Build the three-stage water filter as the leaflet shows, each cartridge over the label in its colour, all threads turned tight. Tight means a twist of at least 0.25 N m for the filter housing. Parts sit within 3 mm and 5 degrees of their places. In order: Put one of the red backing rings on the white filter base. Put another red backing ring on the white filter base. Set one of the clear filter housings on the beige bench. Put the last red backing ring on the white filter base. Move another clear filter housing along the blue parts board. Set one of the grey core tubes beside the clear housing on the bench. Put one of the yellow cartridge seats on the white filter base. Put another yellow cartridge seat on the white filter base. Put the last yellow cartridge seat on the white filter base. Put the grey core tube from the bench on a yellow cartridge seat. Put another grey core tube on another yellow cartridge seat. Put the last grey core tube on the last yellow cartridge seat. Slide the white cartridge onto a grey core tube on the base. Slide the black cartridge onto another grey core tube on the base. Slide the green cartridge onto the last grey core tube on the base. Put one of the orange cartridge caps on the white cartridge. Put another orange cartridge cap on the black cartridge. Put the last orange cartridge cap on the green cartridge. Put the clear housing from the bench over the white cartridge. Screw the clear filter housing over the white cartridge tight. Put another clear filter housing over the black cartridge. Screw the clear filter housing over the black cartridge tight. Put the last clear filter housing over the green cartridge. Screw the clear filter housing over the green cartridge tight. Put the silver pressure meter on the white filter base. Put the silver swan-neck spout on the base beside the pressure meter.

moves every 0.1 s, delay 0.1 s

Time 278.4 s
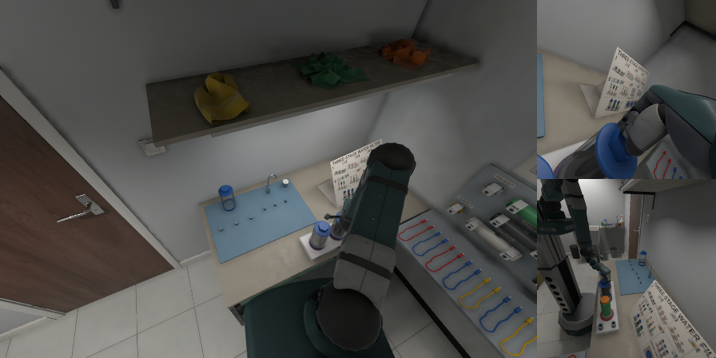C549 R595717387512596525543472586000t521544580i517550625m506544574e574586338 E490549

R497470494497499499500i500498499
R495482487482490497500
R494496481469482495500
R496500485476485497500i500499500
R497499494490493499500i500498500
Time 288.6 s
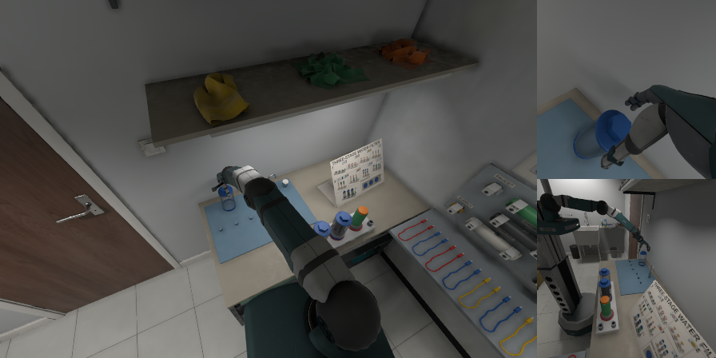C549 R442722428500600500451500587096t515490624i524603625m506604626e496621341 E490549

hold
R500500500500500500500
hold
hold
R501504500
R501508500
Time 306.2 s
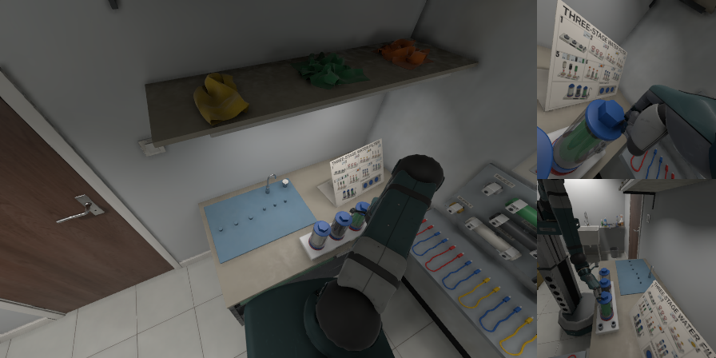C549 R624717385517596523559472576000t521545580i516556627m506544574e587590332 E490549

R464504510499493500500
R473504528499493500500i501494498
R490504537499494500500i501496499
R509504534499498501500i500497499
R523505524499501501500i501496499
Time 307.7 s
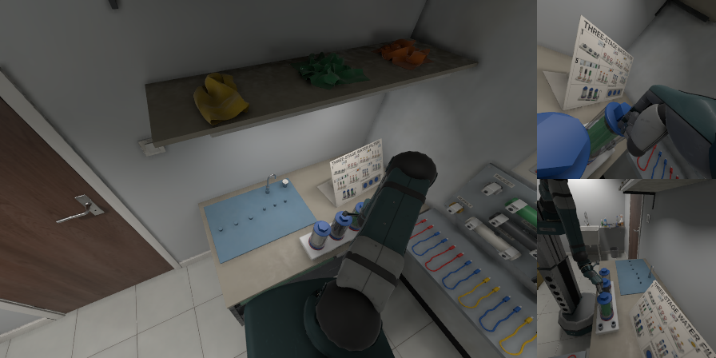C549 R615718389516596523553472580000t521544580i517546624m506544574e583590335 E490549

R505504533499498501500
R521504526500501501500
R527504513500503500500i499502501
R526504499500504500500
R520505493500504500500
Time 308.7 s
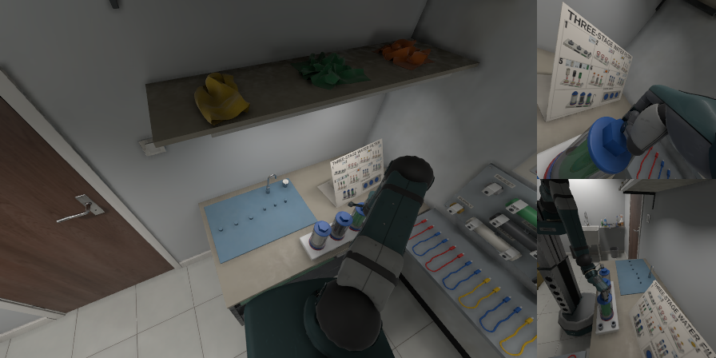C549 R628718397516596522557472578000t521545580i517547624m506544574e587594334 E490549

R509504476500504500500
R499504470500503500500t499498501
R486504471
R476504477499499500500t501500500i500499500
R468504489499496500500t500501500
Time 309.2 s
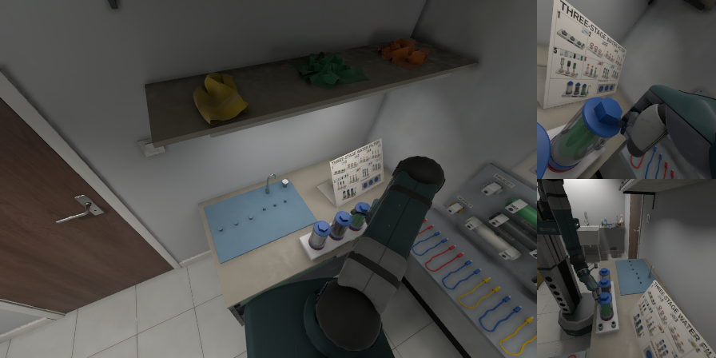C549 R625719384517596522559472575000t521543581i517550625m506544574e588591331 E490549

R465503502499494500500
R469504515499493500500i500497499
R477503525499494501500
R489503531499495501500
R500503533i500498499
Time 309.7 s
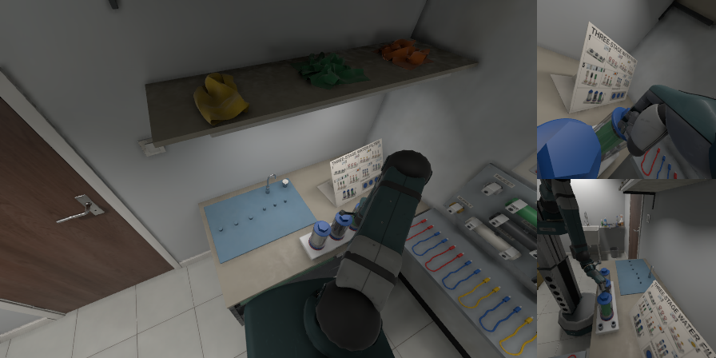C549 R613719392515596524552472581000t521544581i518545624m506544574e582591336 E490549

R513503529i500501501
R523504523500501500500
R526503511500503500500i499508503
R523502501500503500500i499506502
R515494498500502500500i499503501
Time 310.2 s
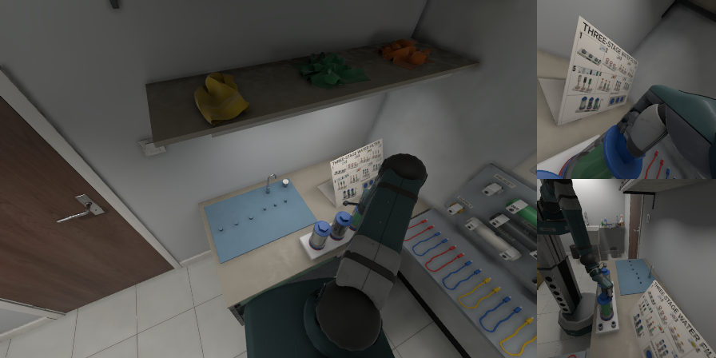C549 R623719400515596523553473580000t521544580i518545624m506544574e584594336 E490549

R506484499500501500500
R500473498
R497471494497499500500
R494482487482490499500i500502501
R492496482469482499500
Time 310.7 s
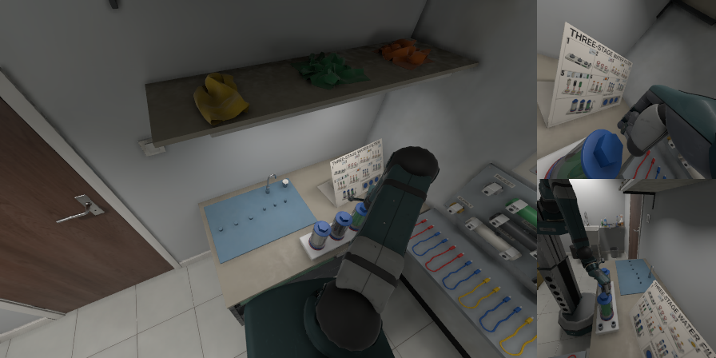C549 R623708397515598514550481585000t521544580i517546624m506544574e582583332 E490549

R493500486476485500500
R497500494490493500500
R499500499
hold
hold
hold
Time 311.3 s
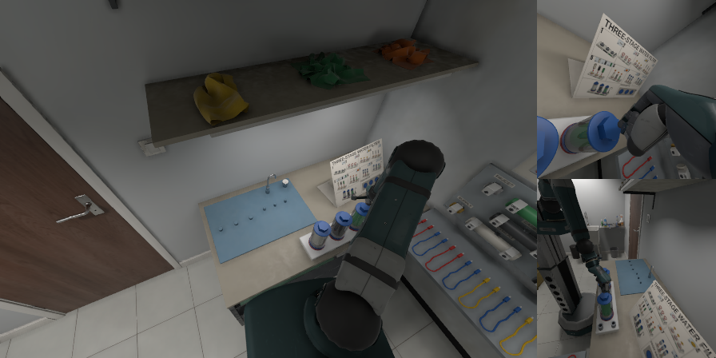C549 R621708393515599494537500593000t521544581i518548625m506544574e581580331 E490549

hold
R500501500
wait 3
Rt500500502i499503501m500500501
Rt500498518i499517504m499501512
Rt497481538i501532505m499514535
Rt496458541i504544501m499536547
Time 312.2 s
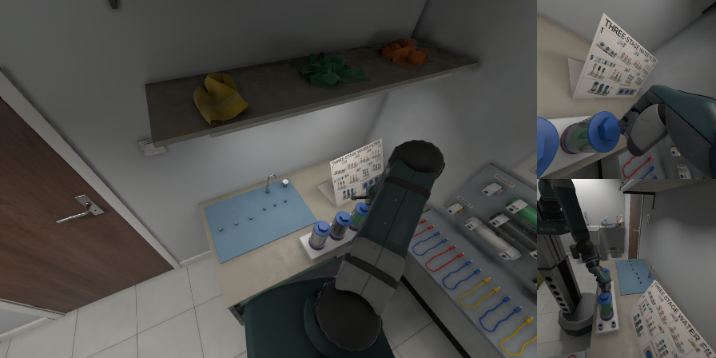C549 R621709393515599494537500593000t520544590i516557627m506544581e581580331 E490549

Rt495447526i505541497m500557538
Rt497461508i503525496m501544518
Rt499479499i504517496m501528503
Rt500491498m501514499
hold
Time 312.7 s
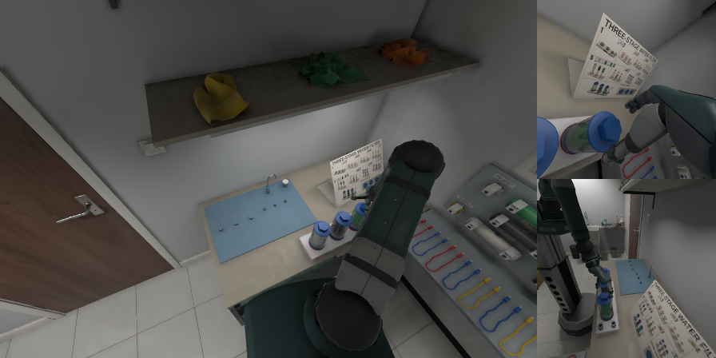C549 R621709393515599494537500593095t515491624i522601626m506600625e581580331 E490549

R500504500t500505501i501497500m501495500
R500515500t500505501i500495501m500495500
R500525500m500495500
R500529501t500506500m500495500
R500527501i501503498m500495500
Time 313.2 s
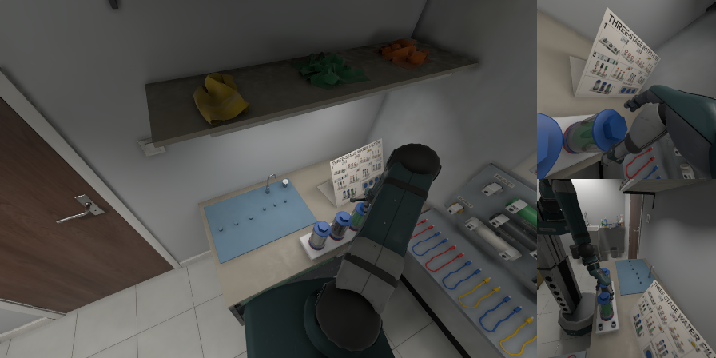C549 R621716393515599494537500593089t516493624i523596627m506599625e583587333 E490549

R500519500500500500500t499505500i501504498m500495500
R500511500t499505500i501508498m500495500
R500504500t500505500m500495500
Rt500501500i500507498m500495500
R500500500t500499500m500495500
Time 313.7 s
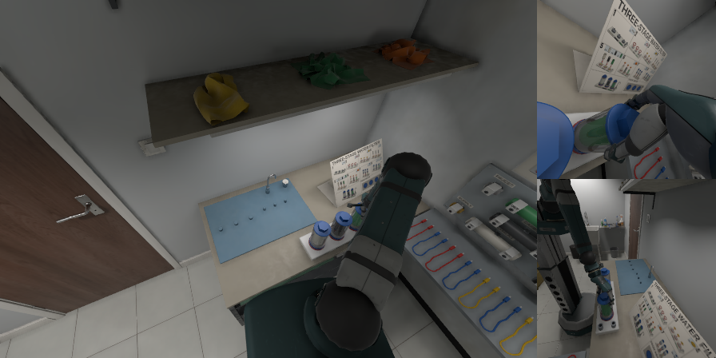C549 R621723393515599494537500593082t515500624i524602626m506592625e584592335 E490549

R500500500500502501500t500511501i500497501
R501500500502507505500t501527500i499489503m500490499
R502500499504512508500t502540496i499482504m500483498
R502500499505514509500t503539495i499484503m499481497
R503500500505515509500t505538495m499479497
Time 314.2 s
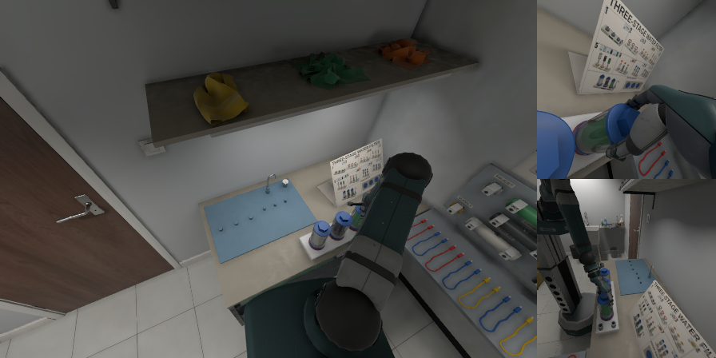C549 R621723393507600497548500588074t512504625i524595627m507592625e584592335 E490549

R504500499505514508500t507537495
R504500499504512507500t510538495
R504500499502508504500t512538495i498491501m498479497
R504500499501504502500
Rt515538495i497491501
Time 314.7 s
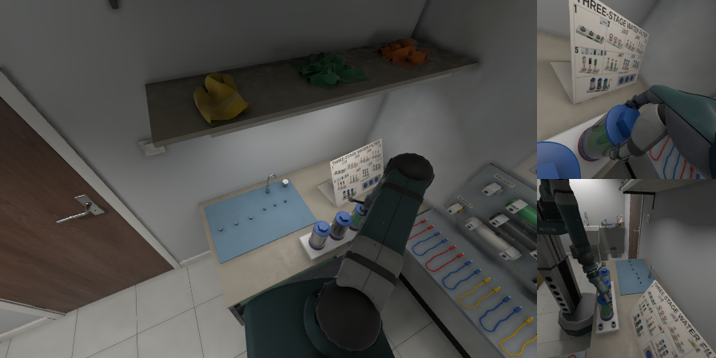C549 R620723393497600504562499578074t508504624i525594628m507591625e585592334 E490549

hold
R504501498t517539495
R503501498501505503500
R504501498502507504500t518539494i497491501
R504501498501506503500
Rt520540494m498480497
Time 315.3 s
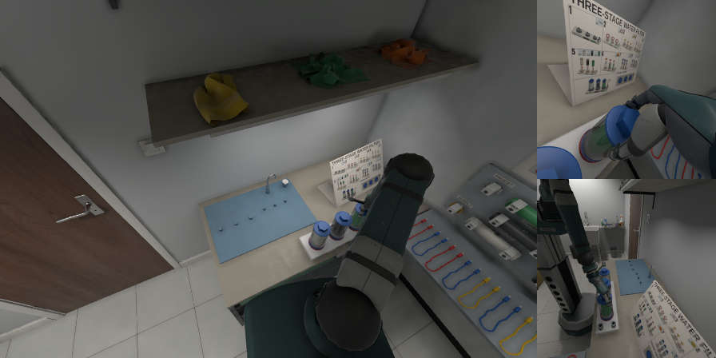C549 R620723394494600506565499576074t508503624i524593628m507591625e585592334 E490549

hold
Rt521540494i496491501
Rt514526499i498494501m499486499
R503501498500503502500t504506501i500499500m500497500
Rt500498500i501502500m500501500
R504501497t501497500m500504500
Rt502493500i500503499m500509500
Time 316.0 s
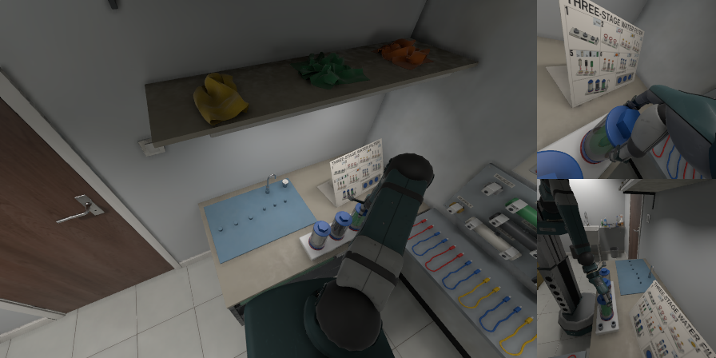C549 R620723394494600506566500575078t507500624i524594628m506592625e585592334 E490549

Rt506489500i500508498m500513500
R503500497t506490500i499512497m500509500
R502500498t506495500i499514496m500504500
Rt503500500i499507497
Ri500502499m500499500
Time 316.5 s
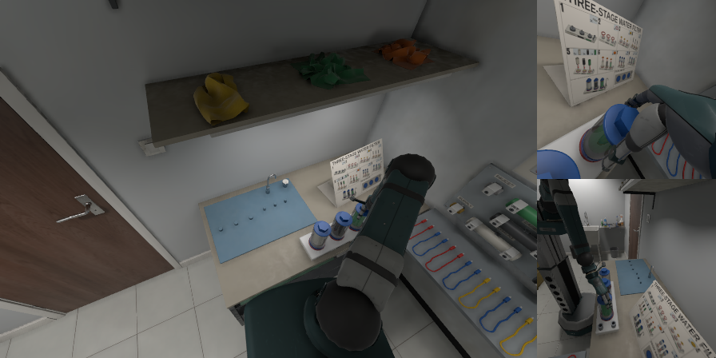C549 R621723393493600506567500574096t514489623i524606624m506604625e585592334 E490549

Rt501501500
Ri500497501
hold
R500495500
R499478500
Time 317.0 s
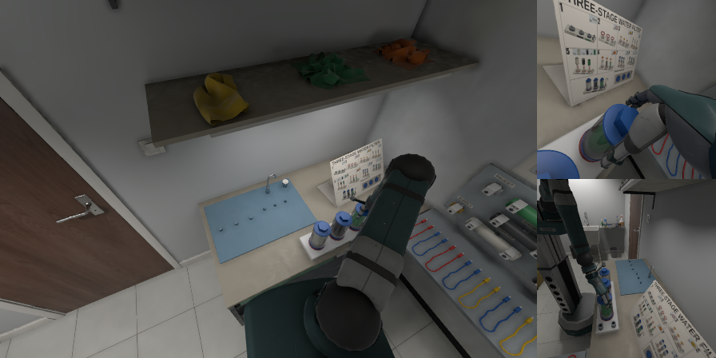C549 R621723393493600506567500574096t515491624i524604625m506603625e585592333 E490549

R496463501500499500500
R485458505500497500500
R472463510500494500500
R459474514500491499500
R450483515499489499500
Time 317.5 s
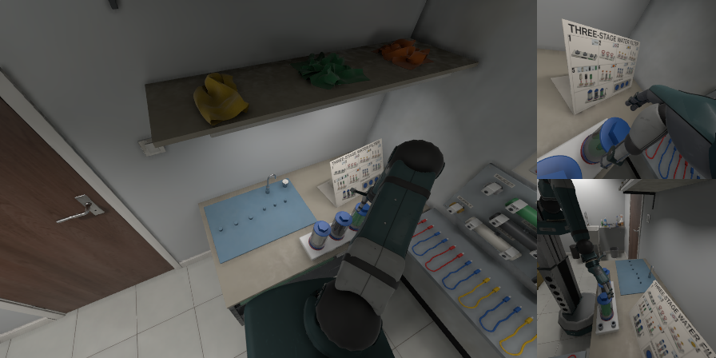C549 R613706396493600506563500578096t515491624i524603625m506603625e577576331 E490549

R447487513499489500500
R446487511499489500500
R445487510500489500500
R444488508500489500500
R443488505500488500500
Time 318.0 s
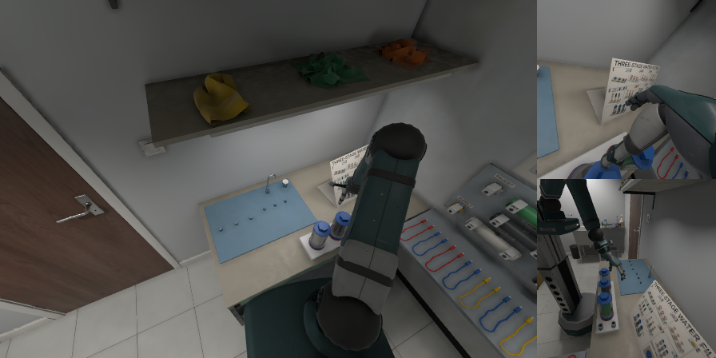C549 R586699401493600504546500589096t515491624i524603625m506603625e563568333 E490549

R443487503500488500500
R444487501500488500500
R444487498499488500500
R444487495499488500500
R444487493500488500500
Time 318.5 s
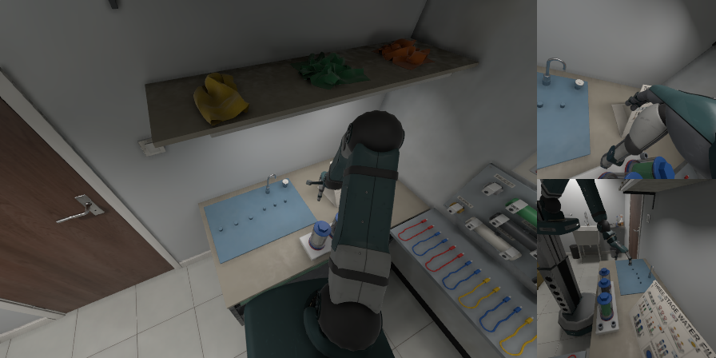C549 R557692401494600502525500597096t515491624i524603625m506603625e548561331 E490549

R445487491500488500500
R445487489500488500500
R445486486500487500500
R446486484500487500500
R447486481500487500500
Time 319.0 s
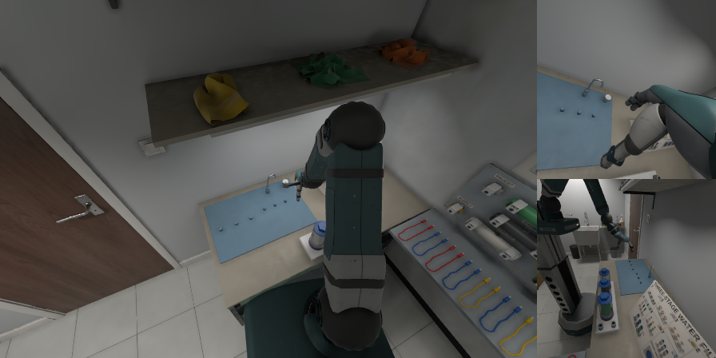C549 R530685396495600501503499600096t515491624i524603625m506603625e535554325 E490549

R448486479499487500500
R449486476499487500500
R450486474500487500500
R452486472500487500500
R453486469500487500500
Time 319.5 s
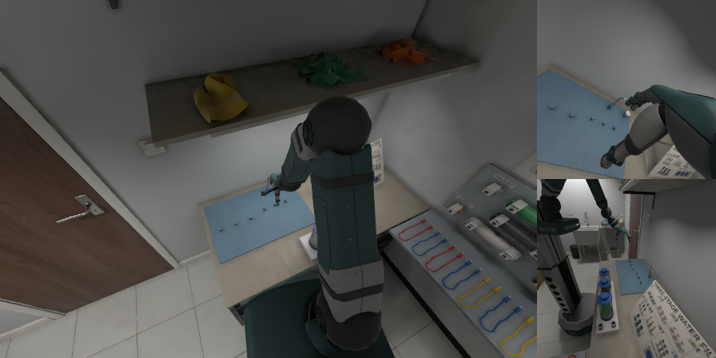C549 R504677384497600500480500598096t515491624i524603625m506603625e525547315 E490549

R454485467500486500500
R456485465500486499500
R458485463500486499500
R460485461500486500500
R461484459500486500500
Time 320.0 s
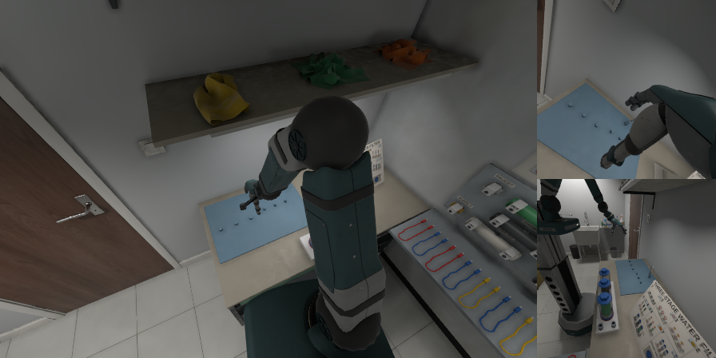C549 R482669366498600500456499590096t515491624i524603625m506603625e519540301 E490549

R464484456499486500500
R466484454499486500500
R469484454500486500500
R473485456500486500500
R479488461500488500500
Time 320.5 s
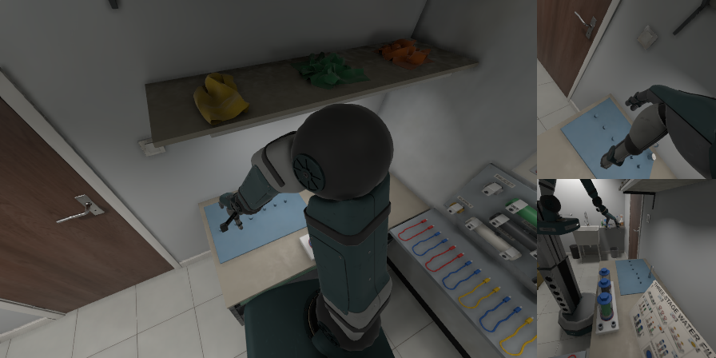C549 R466661344499600500434499575096t515491624i524603625m506603625e520535286 E490549

R485491472500492500500
R490494482499495500500
hold
hold
R499500499
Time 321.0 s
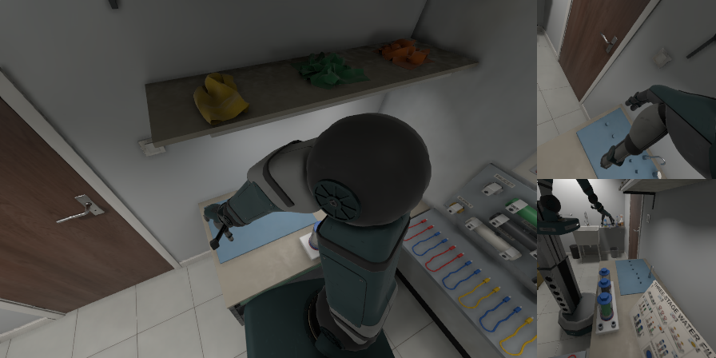C549 R460658334500600500426500568096t515491624i524603625m506603625e522534282 E490549

hold
hold
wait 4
B498500495
B496500487
R501499499 B493500476
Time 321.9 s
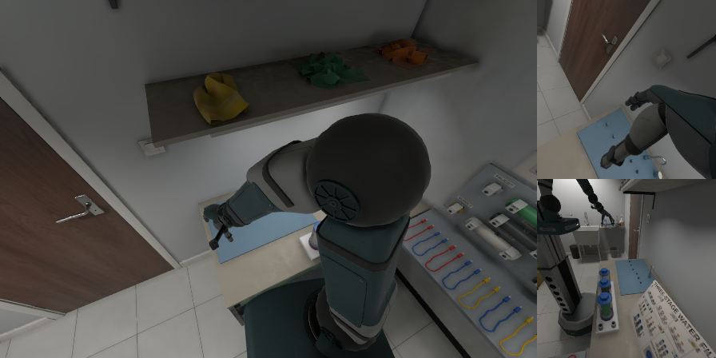C549 R460658333500600500427500568096t515491624i524603625m506603625e522534281 E490549

B490500467
R501500500 B487500459
B484501451
B482501444
R501499500 B480501438
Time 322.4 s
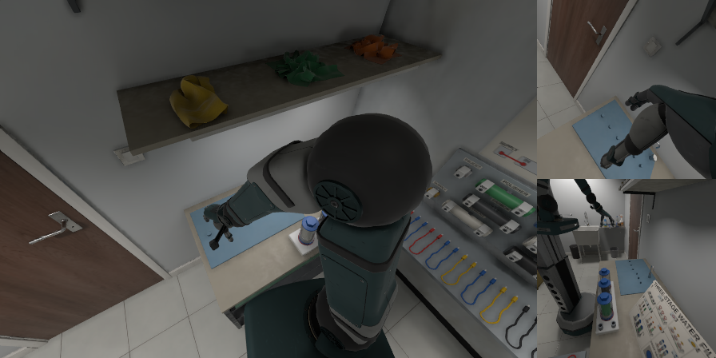C549 R460658333500600500427500568096t515491624i524603625m506603625e523534281 E490549

B479501433
B477502426
R500500501 B475502421
B474502418
B473502416
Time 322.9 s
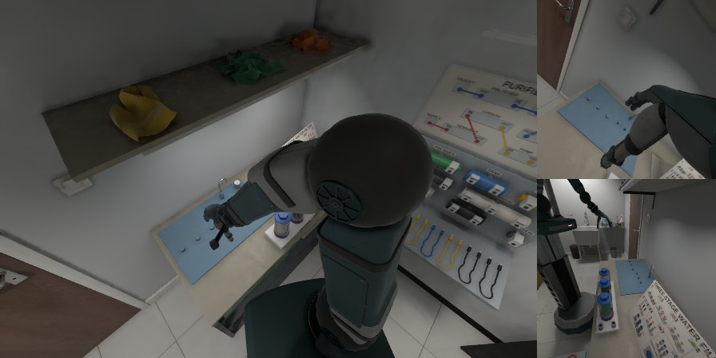C549 R460658334500600500427500568096t515491624i524603625m506603625e523534281 E490549

R501500500 B472503413
B472503413
B473503414
R500500500500500500500 B473503417
B473503419
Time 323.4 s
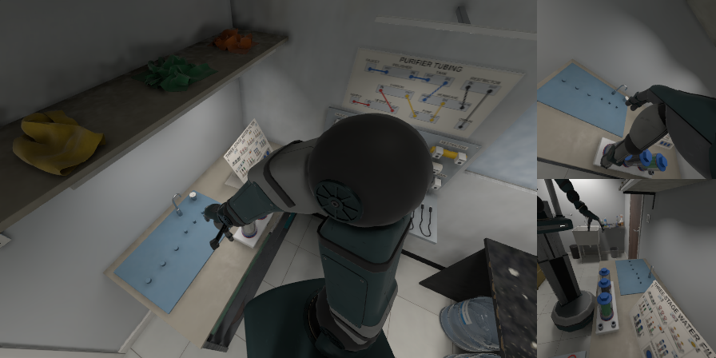C549 R460658334500600500427500568096t515491624i524603625m506603625e523534281 E490549

B474502423
B476502427
B478502430
B479502435
B481502442
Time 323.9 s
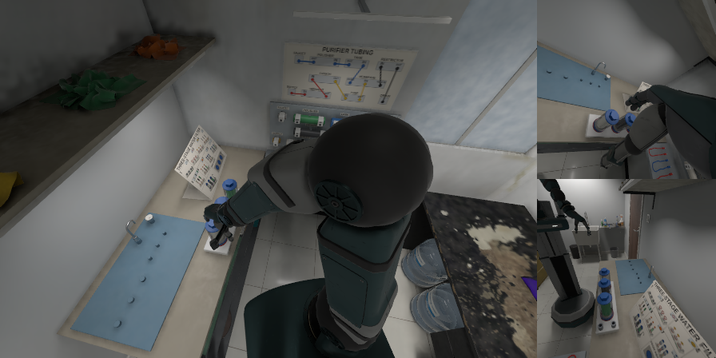C549 R460658334500600500427500568096t515491624i524603625m506603625e523534281 E490549

R500500499 B483502450
B486501457
B488501464
R499500501 B491501472
B494501480
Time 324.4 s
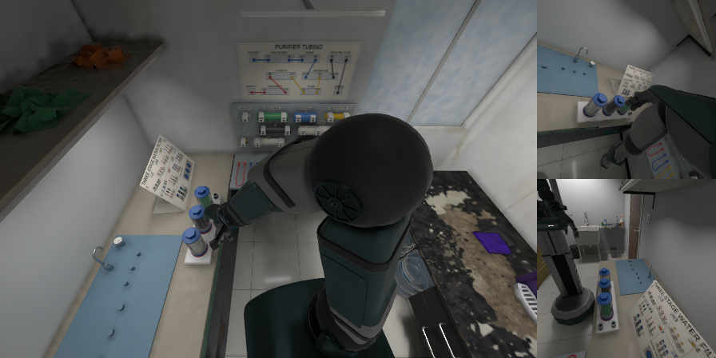C549 R460658333500600500427500568096t515491624i524603625m506603625e522534281 E490549

B497501489
R500500500 B501501495
B508501499
B519501499
B530501498
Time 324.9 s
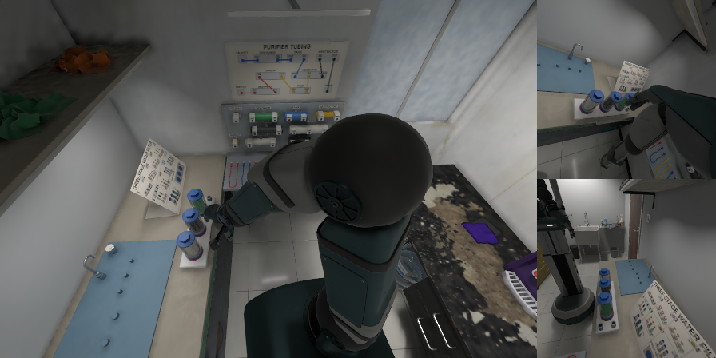C549 R460657334500600500427500568096t515491624i524603625m506603625e522534284 E490549

R499501503 B540500495
B549500494
B556500496
B562500498
B566500498
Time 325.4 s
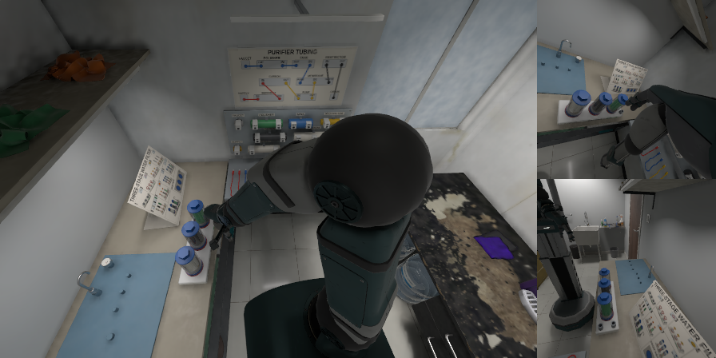C549 R460658333500600500427500568096t515491624i524603625m506603625e521534285 E490549

B569500498
B569499498
B568499498
B566499499
B562499501
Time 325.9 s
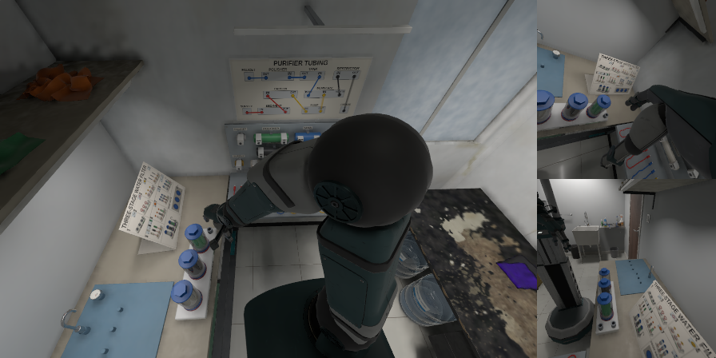C549 R460658333500600500427500568096t515491624i524603625m506603625e522534285 E490549

B556499501
B548499502
B539500502
B529500502
B519500501
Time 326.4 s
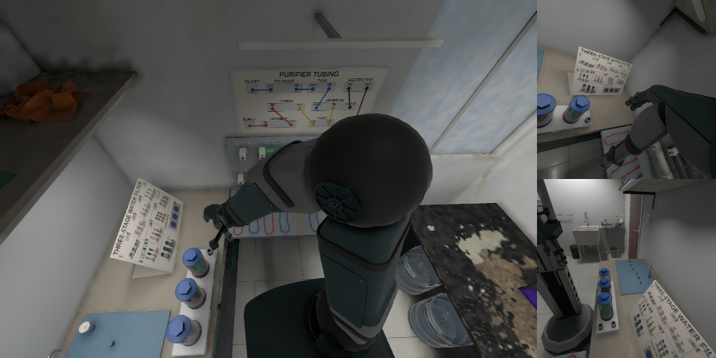C549 R460658333500600500427500568096t515491624i524603625m506603625e522534282 E490549

B509500500
B503500505
B501500512
B503500522
B506500531
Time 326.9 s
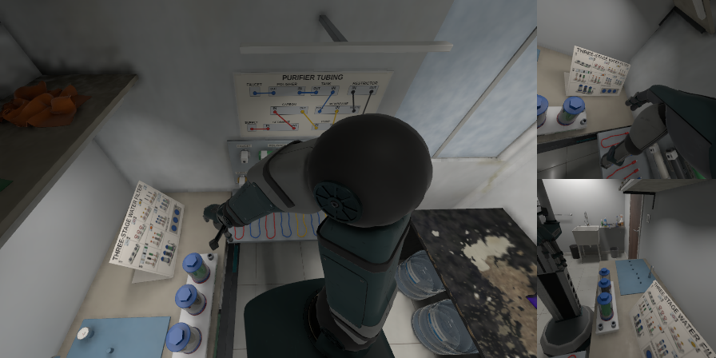C549 R460658333500600500427500568096t515491624i524603625m506603625e522534282 E490549

R499500501500499500500 B508500539
B509500546
R500500499 B510500553
B511500560
B513500566
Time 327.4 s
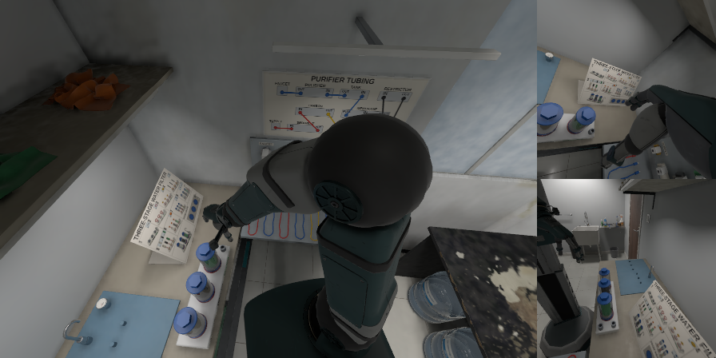C549 R460658333500600500426500567096t515491624i524603625m506603625e521534282 E490549

R500500500 B514500571
B515501576
B515501580
B516501583
B516501584
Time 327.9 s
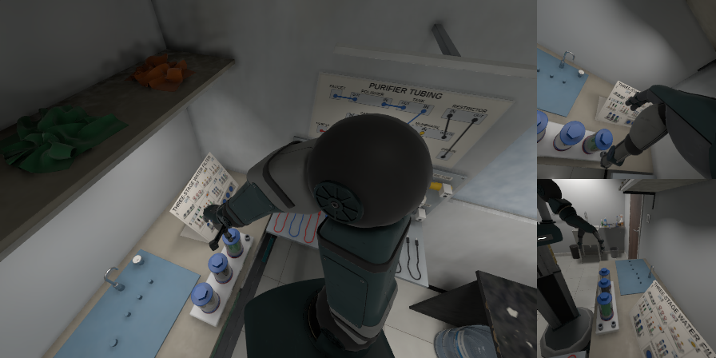C549 R460658333500600500426500567096t515491624i524603625m506603625e521534282 E490549

R500500500 B516501585
B516501585
B517501584
B516501582
B515501579
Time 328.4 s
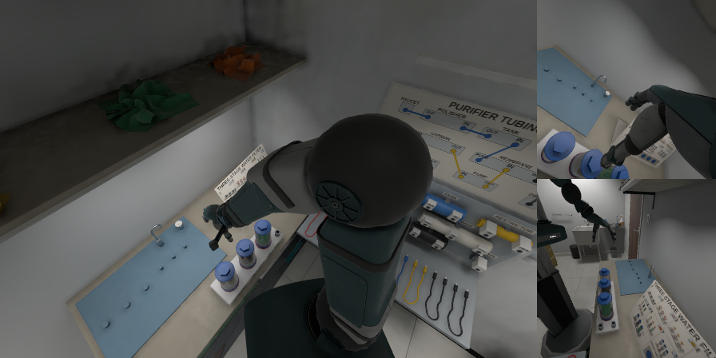C549 R460658333500600500426500567096t515491624i524603625m506603625e521534282 E490549

B515501576
B514501570
B513501565
B511501558
R500500500 B510501551
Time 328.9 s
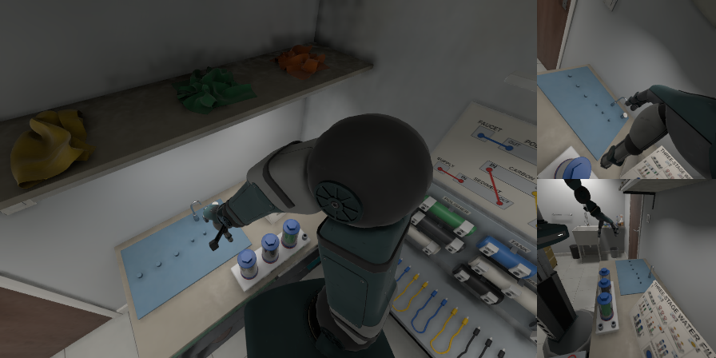C549 R460658333500600500426500567096t515491624i524603625m506603625e521534282 E490549

B508500543
B507500535
B505500527
R501500500 B504500518
B502500509
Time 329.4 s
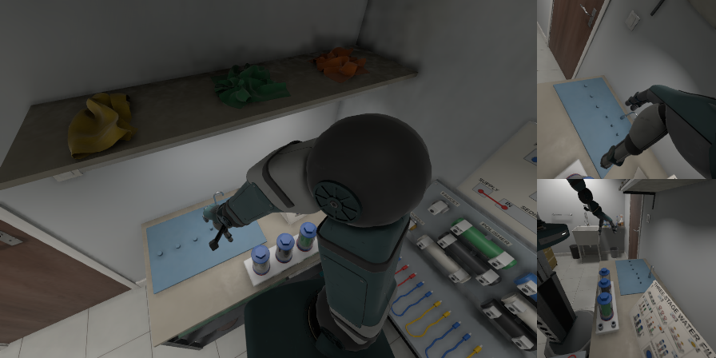C549 R460658333500600500426500567096t515491624i524603625m506603625e522534282 E490549

hold
R501499501
hold
R500500500
R500500500500500500500
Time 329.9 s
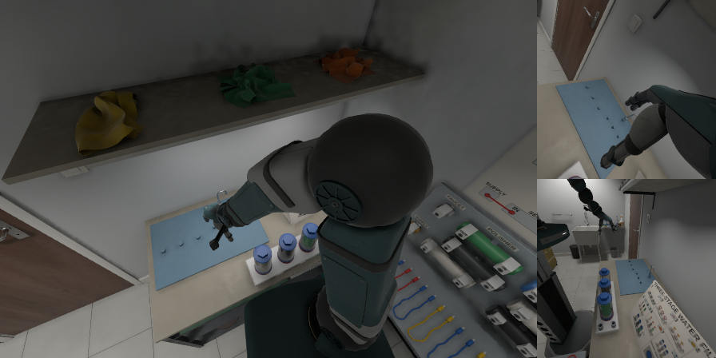C549 R460658333500600500426500567096t515491624i524603625m506603625e522534282 E490549

R500500500
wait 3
R500503500e500503500
R500509500e500509500
R500515500e500515500
R500520500e500519500
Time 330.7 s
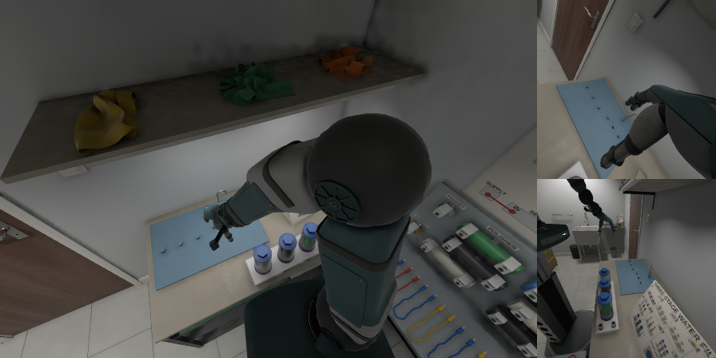C549 R460658333500600500426500567096t515491624i524603625m506603625e522535282 E490549

R500524500e498522502
R500526500e497523503
R500524500e498522502
R501522500e499521501
R501520500e501520500
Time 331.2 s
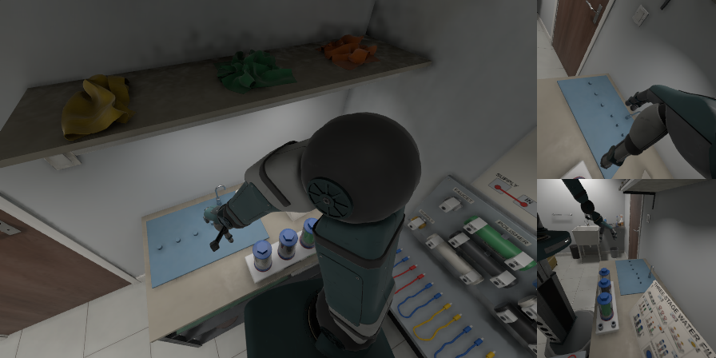C549 R460659333500600500426500567096t515491624i524603625m506603625e521535283 E490549

R500520500e501521500
R500521500e500521500
R500520500e501521499
R500520500e501521499
R500520500e501521499
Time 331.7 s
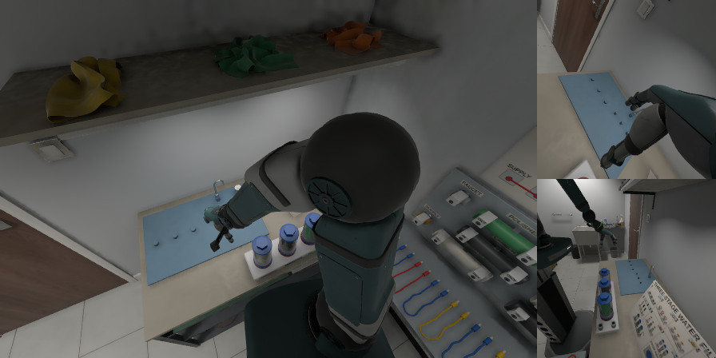C549 R460659333500600500426500567096t515491624i524603625m506603625e521535283 E490549

R500521500e500521500
R500522500e500521500
R500522500e500522500
R500521500e500522500
R500521500e500521500
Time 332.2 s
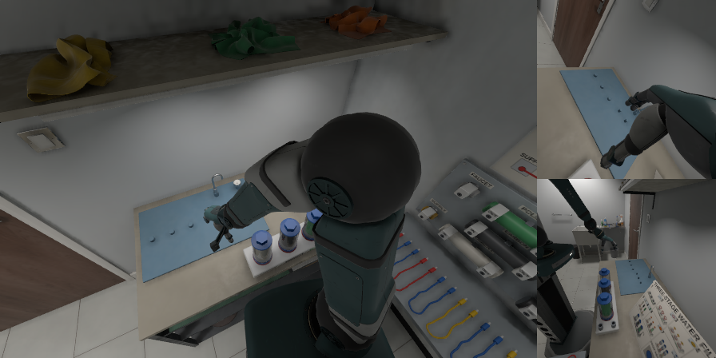C549 R460659333500600500426500567096t515491624i524603625m506603625e521535283 E490549

R500520500e501521499
R500517500e504520496
R500511500e505515496
Re503507497
hold
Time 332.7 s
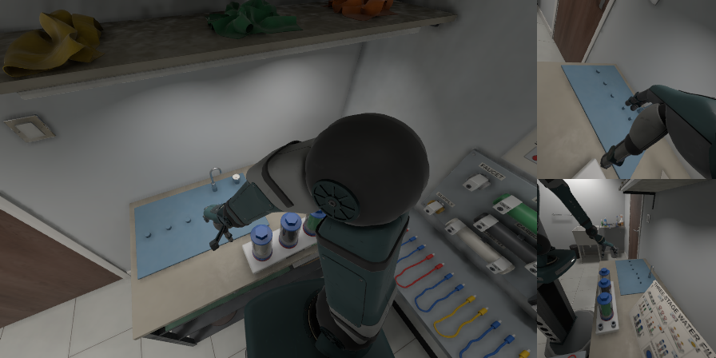C549 R460657333500600500426500567096t515491624i524603625m506603625e522534281 E490549

hold
hold
hold
R499506518500503500500t500506501i500495501m500495500
R497512536500506500500t500515501i500486501m500487500
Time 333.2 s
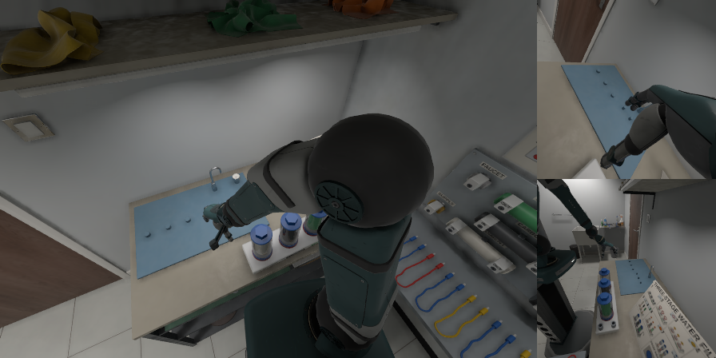C549 R460658334500600500426500568096t515491624i524603625m506603625e521534283 E490549

R495517549500508500500i500486500
R496517553500509500500t500512500i500489500m500488500
R498517555500508500500t500509500i500491500m500489501
R498517556501508500500t500509500i500496500m500494500
R498517557501507500500t500504500i500496500m500496500
